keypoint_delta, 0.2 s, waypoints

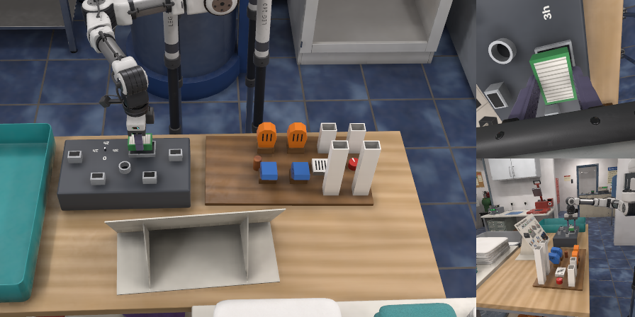R -235 1405 1270, 0 100 0, -5 0 100, 43. Base. Camera 1541, 2 76 65, 100 -3 0

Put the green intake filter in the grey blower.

R501504501499500511500500491 B500500500
